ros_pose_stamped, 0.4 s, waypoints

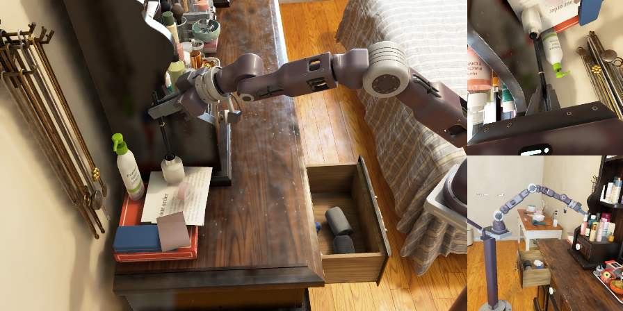R 714 380 509, 74 43 -52, -50 87 0, 11. Camera 35 766 1146, 51 -46 -73, -71 -70 -7
pose: {position: {x: 0.7139, y: 0.3798, z: 0.5089}, orientation: {x: -0.225, y: 0.841, z: 0.127, w: 0.476}}
gripper: {position: 0.0107}

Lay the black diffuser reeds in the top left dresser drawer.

pose: {position: {x: 0.7134, y: 0.3799, z: 0.5528}, orientation: {x: -0.225, y: 0.840, z: 0.128, w: 0.477}}
gripper: {position: 0.0079}
